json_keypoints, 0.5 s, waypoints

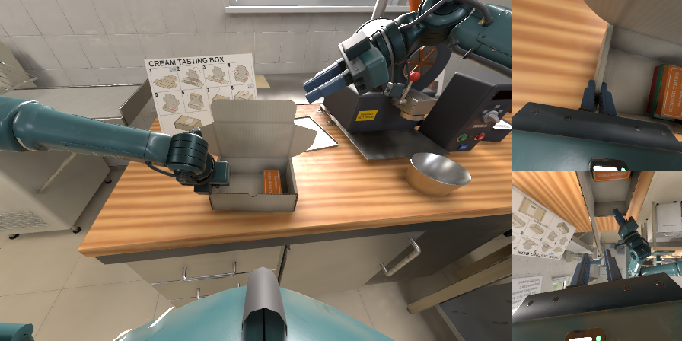R 517 -100 296, 13 80 -59, -97 -1 -23, 26. L 469 130 59, 49 2 -87, 1 -100 -1, 9. Base. Head 2 42. Camera 112 2 439, 74 2 -68, 3 -100 0
{"right": {"points": [501.2, -196.1, 366.2, 538.9, -99.8, 301.0, 494.2, -100.5, 290.4]}, "left": {"points": [409.2, 127.7, 163.2, 468.8, 115.2, 58.8, 468.4, 144.0, 59.1]}, "base": [0.0, 0.0, 0.000], "head": [0.031, 0.742]}

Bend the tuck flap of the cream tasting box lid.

{"right": {"points": [499.7, -147.1, 330.7, 540.0, -51.0, 266.8, 495.6, -51.6, 254.6]}, "left": {"points": [409.4, 127.3, 163.2, 468.9, 120.0, 58.8, 468.5, 140.0, 59.1]}, "base": [0.0, -0.2, 0.000]}
